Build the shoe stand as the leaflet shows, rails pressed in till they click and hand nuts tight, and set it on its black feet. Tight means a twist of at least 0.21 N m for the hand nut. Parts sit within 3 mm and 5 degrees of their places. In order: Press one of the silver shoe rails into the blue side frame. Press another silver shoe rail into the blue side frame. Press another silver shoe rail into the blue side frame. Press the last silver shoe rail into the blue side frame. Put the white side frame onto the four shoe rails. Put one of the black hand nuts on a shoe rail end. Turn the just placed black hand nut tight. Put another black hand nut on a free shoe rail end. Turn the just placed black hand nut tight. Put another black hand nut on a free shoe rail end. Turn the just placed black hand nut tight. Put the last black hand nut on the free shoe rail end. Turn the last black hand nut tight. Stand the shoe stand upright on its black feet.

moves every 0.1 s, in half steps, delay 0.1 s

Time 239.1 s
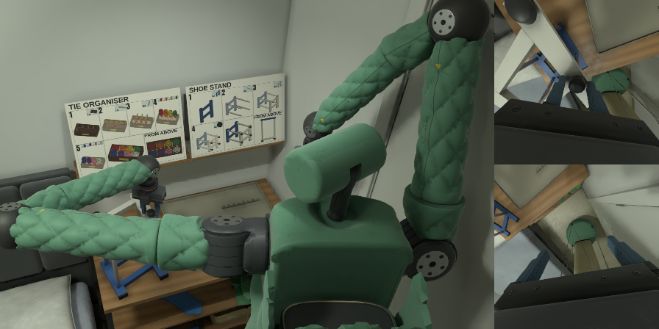C539 R568751535500600500600500504110e620592483 L436820558501600501600499500040e373730454

L502496497500392500500e501500508
L502496497500392500500
L503496500500390500500
L502498497500390500500
L502496497500390500500
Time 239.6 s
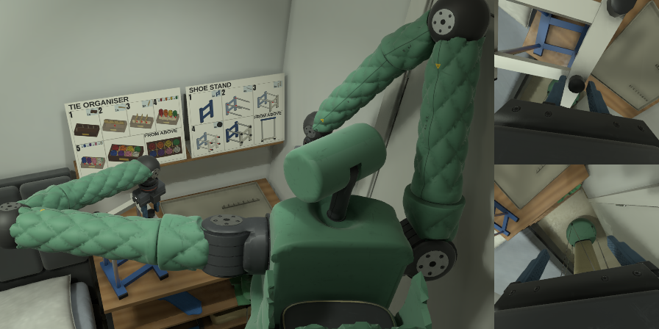C539 R568751535500600500600500504110e620592484 L436820558500600500551500586040e373730455

L502496497500394500500
L503496500500392500500
L501496498500398500500
L502496497500438500500
L502496497500478500500
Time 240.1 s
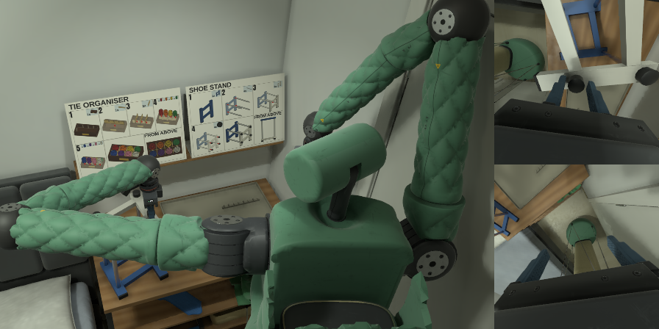C539 R568751535500600500600500504110e620592483 L436820558500600500460500591040e373731454

hold
L503498500500500500460
hold
L502496497
L502496497e502496511
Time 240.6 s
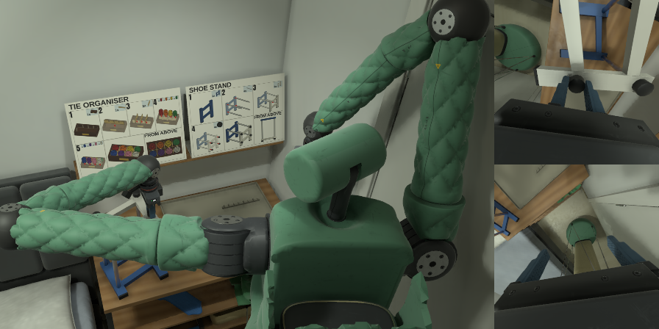C539 R568751535500600500600500504110e620592484 L436820558500600500456500590029e373731455

hold
hold
hold
L502496497500546500500
L502496497500592500500
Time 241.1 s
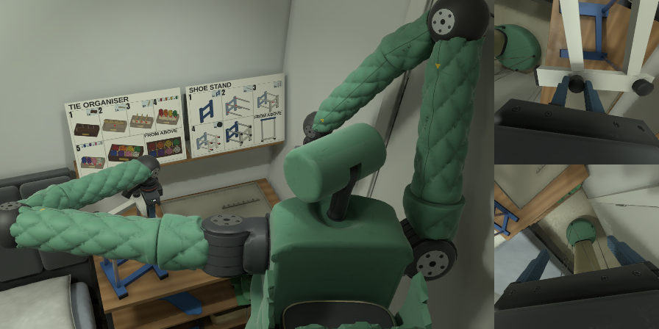C539 R568751535500600500600500504110e620592484 L436820558500600500460500592029e373730455

L502496497500606500500
L502496497500608500500
L502496497500608500500
L502496497500608500500
L502496497500608500500
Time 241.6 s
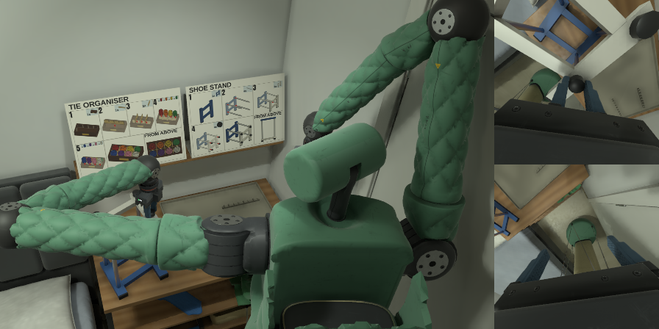C539 R568751535500600500600500504110e620592483 L436820558500600500557500582029e373730455

L501496498501608498500
L503496500501608498500
L503496500501606498500
L502496497501606498500e500494507
L502496497501610498500
